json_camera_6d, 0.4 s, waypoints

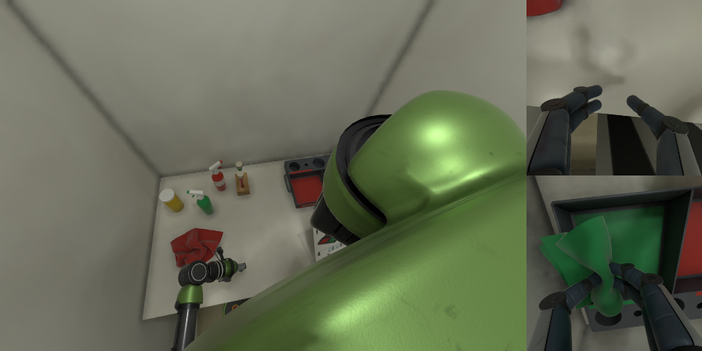R 479 -5 1047, -6 55 84, -98 11 -14, 6, tips 0 -23 143, 12 0 146, -12 1 145. L -120 403 799, 15 52 84, 93 -36 5, 34, tips 0 26 146, 12 -25 147, -12 -25 147. Base. Head -38 57. Camera 1781, 0 -54 -84
{"right": {"position": [0.479, -0.005, 1.047], "rotation": [0.165, 0.831, -0.531, -0.985, 0.108, -0.138], "gripper": 0.006, "thumb": [0.000, -0.023, 0.143], "index": [0.012, 0.000, 0.146], "middle": [-0.012, 0.001, 0.145]}, "left": {"position": [-0.120, 0.403, 0.799], "rotation": [-0.329, -0.779, 0.534, 0.932, -0.358, 0.052], "gripper": 0.034, "thumb": [0.000, 0.026, 0.146], "index": [0.012, -0.025, 0.147], "middle": [-0.012, -0.025, 0.147]}, "base": [0.000, 0.000, 0.000], "head": [-0.669, 1.001]}

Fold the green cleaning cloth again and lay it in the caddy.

{"right": {"position": [0.421, 0.033, 1.087], "rotation": [0.164, 0.831, -0.531, -0.978, 0.067, -0.197], "gripper": 0.000, "thumb": [0.000, 0.005, 0.130], "index": [0.012, -0.023, 0.131], "middle": [-0.012, -0.021, 0.132]}, "left": {"position": [-0.120, 0.403, 0.799], "rotation": [-0.319, -0.785, 0.531, 0.937, -0.344, 0.053], "gripper": 0.035, "thumb": [0.000, 0.027, 0.146], "index": [0.012, -0.025, 0.147], "middle": [-0.012, -0.025, 0.147]}, "base": [0.001, 0.000, 0.000], "head": [-0.669, 1.001]}
